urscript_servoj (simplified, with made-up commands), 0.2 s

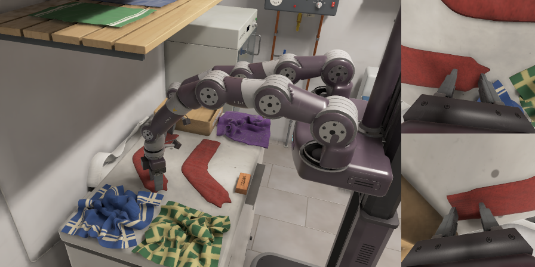R joints -7 98 -6 26 -5 48 20, 678 -131 17, 23 -4 -97, 17 98 0, 50. L joints -3 77 5 57 0 40 47, 582 165 14, 1 0 -100, -69 72 0, 50. Torso joints 825. Base. Camera 142 968 812, 27 -79 -54, -94 -34 2
right: servoj([-0.1174, 1.7144, -0.0971, 0.4499, -0.0929, 0.8448, 0.3451])
right: rq_move(120)
left: servoj([-0.0481, 1.3452, 0.0926, 0.9898, -0.0043, 0.7066, 0.8117])
left: rq_move(120)
set_torso([0.825])
set_base([0.000, 0.000, 0.0000])

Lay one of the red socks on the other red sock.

right: servoj([-0.1167, 1.7443, -0.1133, 0.4241, -0.0918, 0.8579, 0.3427])
right: rq_move(139)
left: servoj([-0.0479, 1.3644, 0.0839, 0.9690, -0.0053, 0.7266, 0.8121])
left: rq_move(139)
